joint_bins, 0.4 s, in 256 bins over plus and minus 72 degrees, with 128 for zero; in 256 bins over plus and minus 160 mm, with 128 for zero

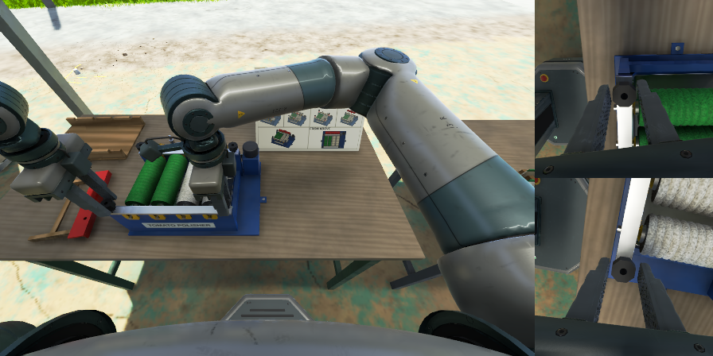R joints 92 0 -84 117 -86 94 -156, 374 108 149, 0 0 -100, 100 6 0, 37. L joints 104 82 -96 139 97 -94 155, 372 395 148, 0 0 -100, 99 13 0, 34. Torso joints 676. Base. Head 0 52. Camera 129 3 566, 61 0 -79, 0 -100 0

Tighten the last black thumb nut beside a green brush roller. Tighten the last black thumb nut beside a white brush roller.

130 128 126 128 129 125 214 0 124 128 132 128 128 127 43 0 128 128 128 128 128 128
